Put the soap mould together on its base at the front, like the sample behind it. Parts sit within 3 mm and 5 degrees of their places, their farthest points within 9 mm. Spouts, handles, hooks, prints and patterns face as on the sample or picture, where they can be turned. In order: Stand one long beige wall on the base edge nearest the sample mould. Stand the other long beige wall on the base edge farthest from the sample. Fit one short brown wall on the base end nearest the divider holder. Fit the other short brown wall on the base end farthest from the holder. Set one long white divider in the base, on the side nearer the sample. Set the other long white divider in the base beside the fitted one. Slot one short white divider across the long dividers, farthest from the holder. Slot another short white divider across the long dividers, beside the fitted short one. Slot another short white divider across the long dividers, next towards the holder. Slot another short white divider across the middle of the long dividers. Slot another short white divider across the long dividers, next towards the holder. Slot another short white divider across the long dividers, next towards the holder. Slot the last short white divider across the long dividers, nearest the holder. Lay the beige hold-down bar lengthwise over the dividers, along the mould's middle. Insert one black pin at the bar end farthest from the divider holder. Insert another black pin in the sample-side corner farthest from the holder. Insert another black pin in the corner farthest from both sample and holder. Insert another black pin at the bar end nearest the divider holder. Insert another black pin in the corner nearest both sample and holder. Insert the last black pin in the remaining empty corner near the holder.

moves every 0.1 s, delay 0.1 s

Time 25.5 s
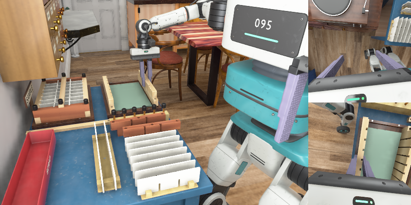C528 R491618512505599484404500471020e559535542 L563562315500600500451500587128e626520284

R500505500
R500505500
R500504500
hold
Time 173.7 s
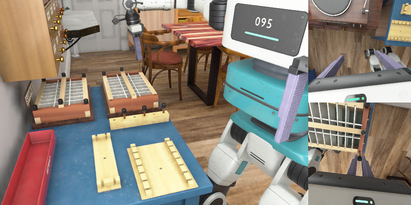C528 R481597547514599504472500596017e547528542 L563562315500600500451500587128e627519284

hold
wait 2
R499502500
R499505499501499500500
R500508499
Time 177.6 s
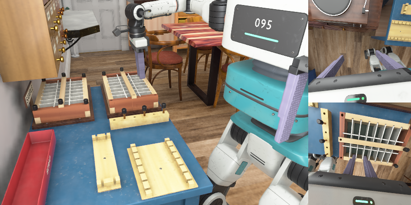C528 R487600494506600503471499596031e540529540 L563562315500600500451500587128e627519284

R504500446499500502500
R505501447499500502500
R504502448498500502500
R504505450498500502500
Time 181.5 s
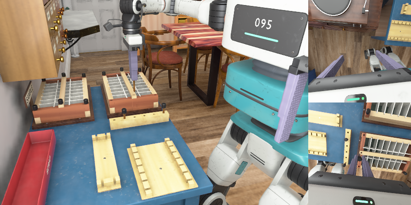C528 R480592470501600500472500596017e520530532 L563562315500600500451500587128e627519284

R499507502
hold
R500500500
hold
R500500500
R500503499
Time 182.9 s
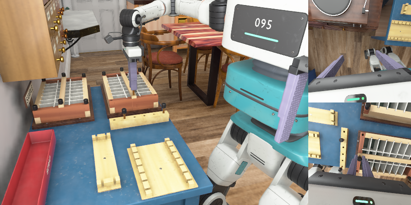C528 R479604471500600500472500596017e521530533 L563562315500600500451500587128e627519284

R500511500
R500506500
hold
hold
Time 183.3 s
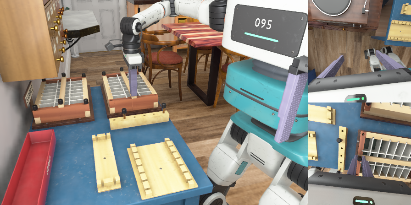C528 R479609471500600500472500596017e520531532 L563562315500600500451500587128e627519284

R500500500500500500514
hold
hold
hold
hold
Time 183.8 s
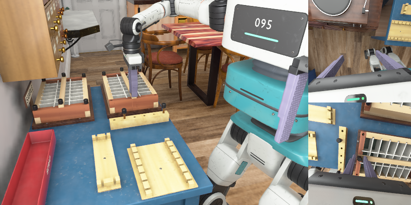C528 R479609471500600500472500596031e520531533 L563562315500600500451500587128e627519284

hold
R500489500
R499478497500502500500
R495473483500510500500
R490475466500520500500
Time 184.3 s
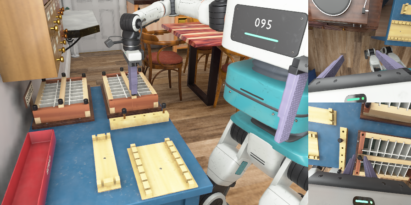C528 R479605470500600500473500596031e521530533 L563562315500600500451500587128e627519284

R486487454500527500500
R485501451500529500500e457501466 Le501500500
R488515461500523500500
R491522474499516500500
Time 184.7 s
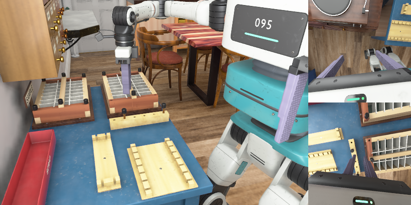C528 R475599452500600500508500600031e505532521 L563562315500600500451500587128e627519284

R497522487499509500500
R499515496
R500508499
hold
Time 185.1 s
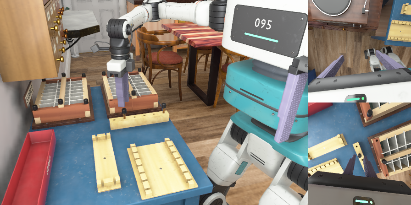C528 R472607445500600500524500597031e499533515 L563562315500600500451500587128e627519284

hold
hold
R500505501
R500511501
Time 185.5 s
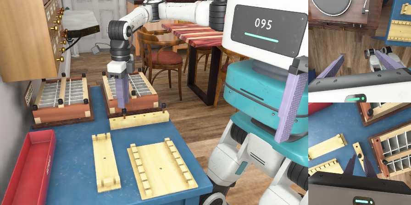C528 R472608445500600500524500597031e499534515 L563562315500600500451500587128e627519284

R500515501
R500515500
R500512500
R500508500
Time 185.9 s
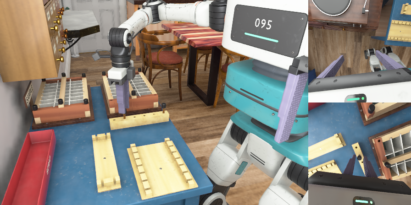C528 R472614445500600500524500597031e499535515 L563562315500600500451500587128e627519284

R500504500
hold
hold
R500500500500500500477
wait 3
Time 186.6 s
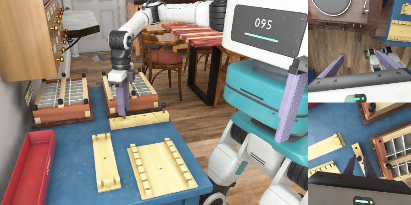C528 R472616445500600500524500597031e499536515 L563562315500600500451500587128e627519284

hold
hold
hold
hold
R500492500
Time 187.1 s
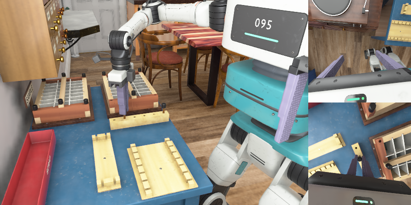C528 R472616445500600500524500597017e499536515 L563562315500600500451500587128e627519284

R500482500
R500469500
R499459501
R494457509
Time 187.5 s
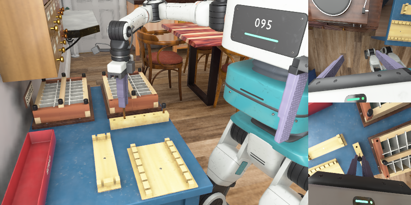C528 R472606445500600500524501597017e500534515 L563562315500600500451500587128e627519284

R487462518
R478476529
R472492536
R474504534
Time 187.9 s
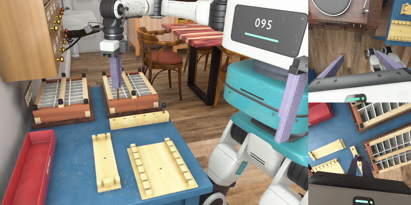C528 R465592455500600499524501597017e503531519 L563562315500600500451500587128e627519284

R480509527
R488511516
R494510507
R498507502
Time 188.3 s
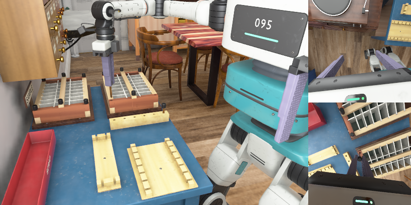C528 R457596464500600500524500597017e506531522 L563562315500600500451500587128e627519284

hold
R501500500
hold
hold
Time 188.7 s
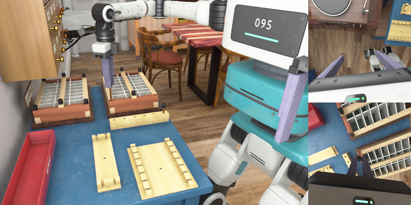C528 R457597465500600500524500597017e506532522 L563562315500600500451500587128e627519284

hold
R500502499
R500505499
R500508500
R500509500
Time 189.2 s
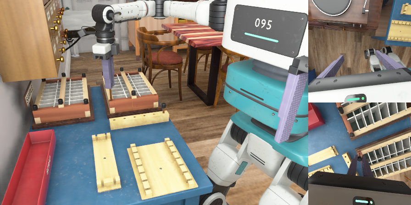C528 R457599464500600500524500597017e506532522 L563562315500600500451500587128e627519284

R500513500
R500518500
R500522500
R500523500
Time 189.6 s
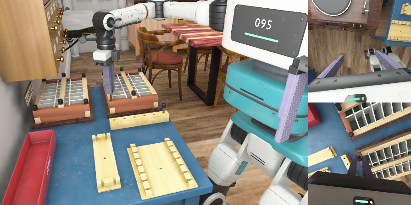C528 R457605464500600500524500597017e506533522 L563562315500600500451500587128e627519284

R500518500
R500512500
R500506500
hold
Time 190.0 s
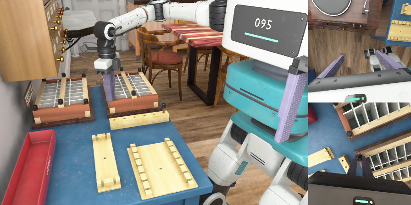C528 R457612464500600500524500597017e505534521 L563562315500600500451500587128e627519284

hold
R500501500500500500514
hold
hold
hold
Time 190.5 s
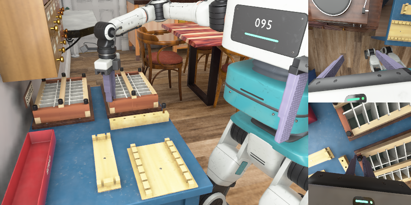C528 R457613464500600500524500597030e505534521 L563562315500600500451500587128e627519284

hold
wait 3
R500489500
R503479499500500499500
R519475497499500496500
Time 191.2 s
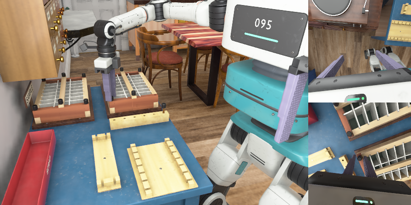C528 R457609464500600500524500597031e505534521 L563562315500600500451500587128e627519284

R536478494498500493500
R548486492498500491500
R554494490498500490500
R556498490497500489500
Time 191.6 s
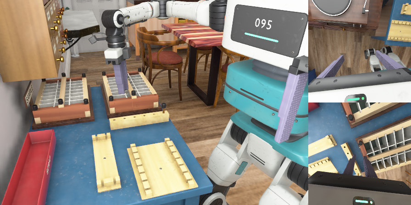C528 R474602462510599497524500597031e509532525 L563562315500600500451500587128e627519284

R556500490497500489500
R555501490497500489500
R553503490498500489500
R545507492498500491500
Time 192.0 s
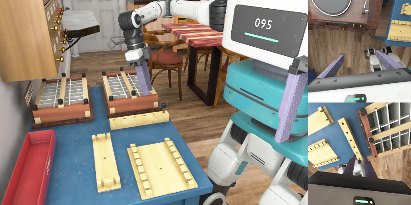C528 R498602458525597494523500597031e514532529 L563562315500600500451500587128e627519284

R534510494498500493500
R520511496
R508510498499500498500
R503506500
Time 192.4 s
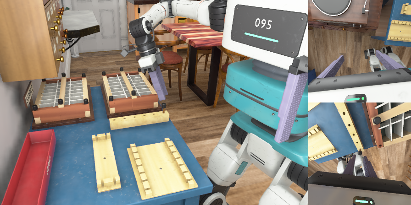C528 R510606456532594492523500597031e517532530 L563562315500600500451500587128e627519284

hold
R500500500
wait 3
R499506500
R499512499
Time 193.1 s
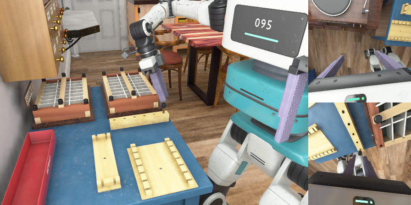C528 R511607456533594492523500597031e517532530 L563562315500600500451500587128e627519284

R500515499
R500516500
R500513500
R500508500
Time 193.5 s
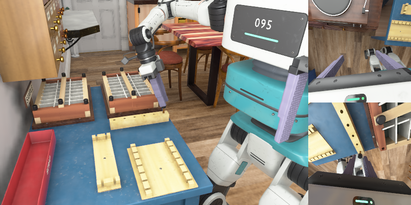C528 R511613456533594492523500597031e515533529 L563562315500600500451500587128e627519284

hold
R500501501
R500500501500500500477
R500500500
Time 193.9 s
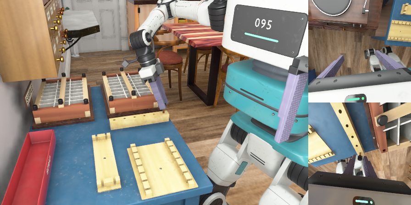C528 R510615456533594492523500597031e515533529 L563562315500600500451500587128e627519284

hold
hold
hold
hold
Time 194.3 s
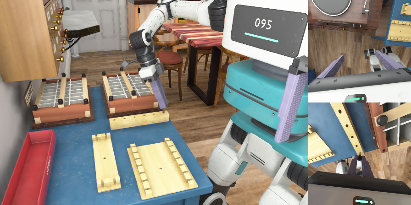C528 R510615456533594492523500597017e515533529 L563562315500600500451500587128e627519284

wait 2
R500493500
R500483500
R500470500
R499460502
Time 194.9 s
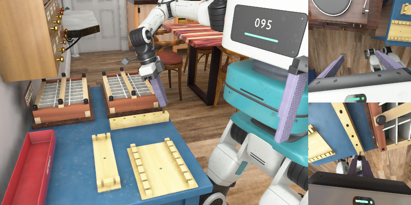C528 R510612456533594492523500597017e516532530 L563562315500600500451500587128e627519284

R497457509
R494460518
R489475532
R485491541
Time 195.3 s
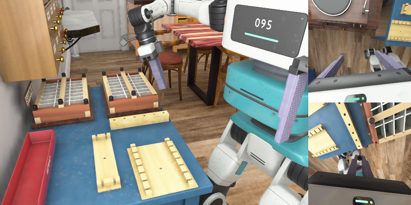C528 R509594460533594491524501597017e521530533 L563562315500600500451500587128e627519284

R486503539
R489509531e515500506
R494511518
R497510508
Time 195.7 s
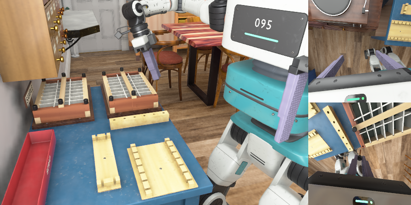C528 R503593475534594491523501597017e530528537 L563562315500600500451500587128e627519284

R499507502
hold
hold
hold
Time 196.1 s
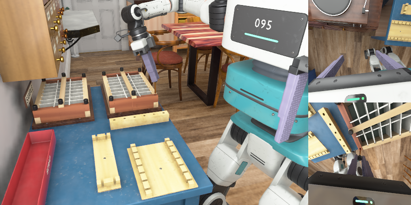C528 R502596477533594492523500597017e531528537 L563562315500600500451500587128e627519284

R500502499
R500505499
R500507500
R500509500
R500514500
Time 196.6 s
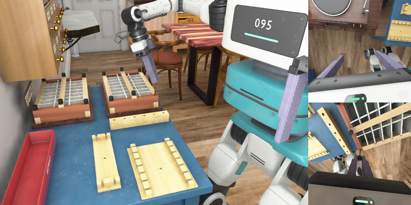C528 R502598477533594492523500597017e531528537 L563562315500600500451500587128e627519284

R500518500
R500521500
R500522500
R500518500
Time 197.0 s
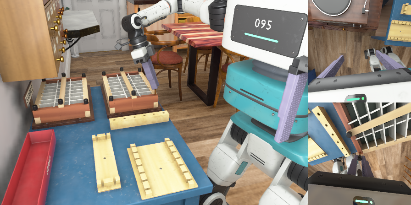C528 R502606477534594492523500597017e530528537 L563562315500600500451500587128e627519284

R500512500
R499506500
hold
hold
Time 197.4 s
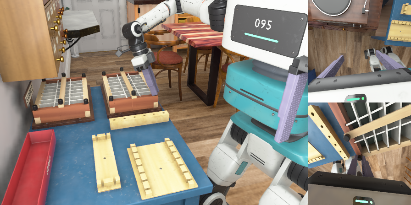C528 R502611477533594492523500597017e528528536 L563562315500600500451500587128e627519284

R500500500500500500514
hold
hold
hold
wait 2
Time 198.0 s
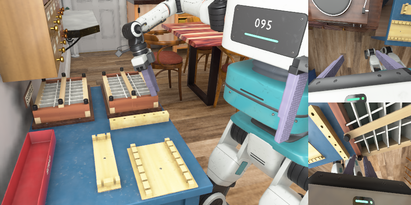C528 R502611477533594492523500597031e528528536 L563562315500600500451500587128e627519284

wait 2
R500491500
R500481499
R499470498
R498463495501500501539
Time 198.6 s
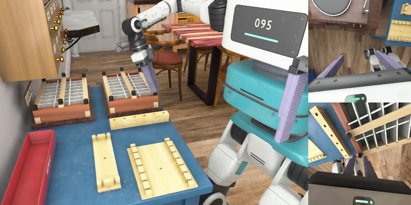C528 R502606477533594492523500597031e529528537 L563562315500600500451500587128e627519284

R494465485502500505500
R490473473502500508500
R487481464503500510500
R485487461503500511500
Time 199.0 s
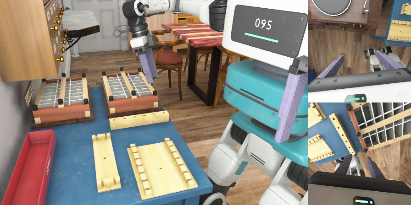C528 R499592468524597494523500597069e526528535 L563562315500600500451500587128e627519284

R484490460503500511500
R485491461503500511500
R487492466502500510500e467502475
R489493472501500508500e474499479
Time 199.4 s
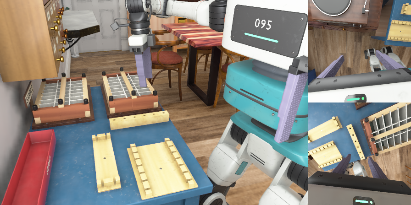C528 R493588451508600499523499597070e510532525 L563562315500600500451500587128e627519284

R493495481501500505500e482499484
R495497489501500504500e488500490
R498499495
R500500498
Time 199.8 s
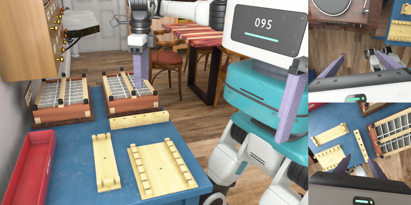C528 R490586444500600500523500597070e501531517 L563562315500600500451500587128e627519284

hold
R500500500
hold
hold
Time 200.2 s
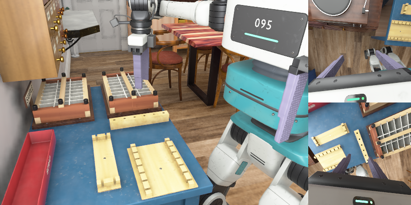C528 R490586444500600500523500597070e501531517 L563562315500600500451500587128e627519284

hold
hold
hold
hold
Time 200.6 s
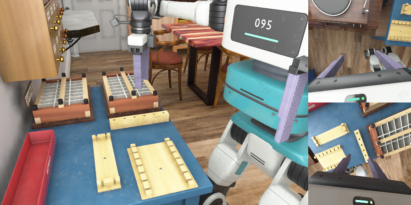C528 R490586444500600500523500597070e501531517 L563562315500600500451500587128e627519284

done
